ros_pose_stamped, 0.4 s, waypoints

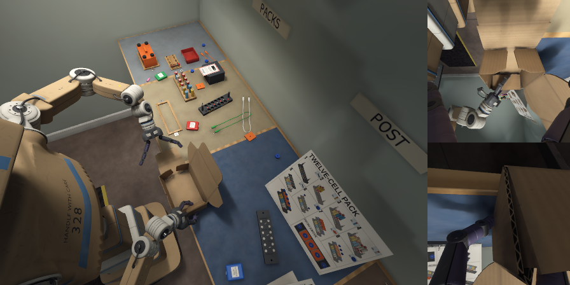R 423 -99 874, 63 17 -75, -13 98 11, 29, tips 0 -13 148, 0 33 149. L 377 178 957, 2 -71 -70, 100 3 0, 126, tips 0 101 126, 0 -99 132. Base. Camera 382 -319 1869, 24 44 -86, 90 -43 3
right_pose: {position: {x: 0.4230, y: -0.0992, z: 0.8741}, orientation: {x: -0.044, y: 0.935, z: 0.076, w: 0.343}}
right_gripper: {position: 0.0292}
right_thumb: {thumb_x: 0.0000, thumb_y: -0.0132, thumb_z: 0.1480}
right_index: {index_x: 0.0000, index_y: 0.0326, index_z: 0.1486}
left_pose: {position: {x: 0.3767, y: 0.1777, z: 0.9574}, orientation: {x: 0.642, y: 0.662, z: -0.270, w: 0.278}}
left_gripper: {position: 0.1261}
left_thumb: {thumb_x: 0.0000, thumb_y: 0.1011, thumb_z: 0.1265}
left_index: {index_x: 0.0000, index_y: -0.0989, index_z: 0.1324}
base: {forward: 0.0000, left: 0.0000, turn_left: 0.000}

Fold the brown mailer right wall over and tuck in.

right_pose: {position: {x: 0.4232, y: -0.0987, z: 0.8728}, orientation: {x: -0.053, y: 0.935, z: 0.079, w: 0.342}}
right_gripper: {position: 0.0142}
right_thumb: {thumb_x: 0.0000, thumb_y: 0.0015, thumb_z: 0.1425}
right_index: {index_x: 0.0000, index_y: 0.0092, index_z: 0.1428}
left_pose: {position: {x: 0.3962, y: 0.1897, z: 0.9229}, orientation: {x: 0.646, y: 0.655, z: -0.276, w: 0.280}}
left_thumb: {thumb_x: 0.0000, thumb_y: 0.1019, thumb_z: 0.1257}
left_index: {index_x: 0.0000, index_y: -0.1019, index_z: 0.1288}
base: {forward: 0.0001, left: -0.0001, turn_left: 0.000}
